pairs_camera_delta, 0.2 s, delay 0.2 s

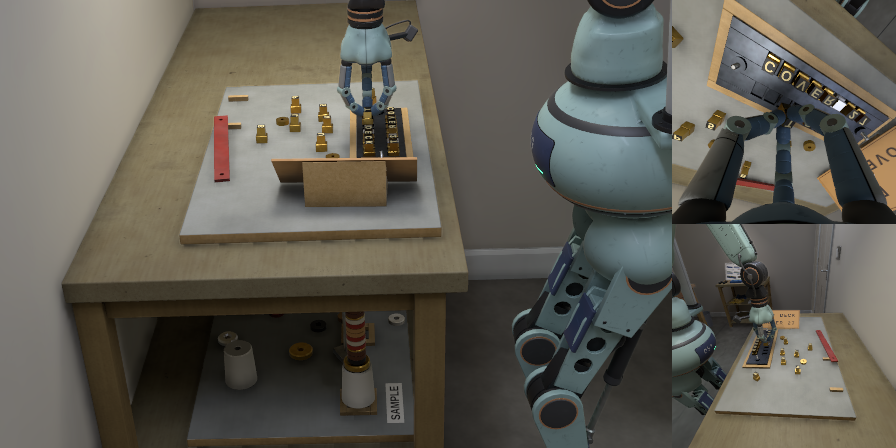R 55 -206 1688, 4 86 50, -2 50 -86, 7, tips 0 -7 146, 12 6 147, -13 7 147. Base. Camera 722, -4 -87 -49

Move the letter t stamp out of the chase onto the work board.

position x=-36 y=+3 z=-1 rotation rx=-3.7 ry=-2.9 rz=-2.5 grip=-7 thumb thumb_x=+0 thumb_y=+2 thumb_z=-2 index index_x=-9 index_y=-3 index_z=-4 middle middle_x=+8 middle_y=-2 middle_z=-3 | base forward=+0 left=+0 turn_left=+0.0
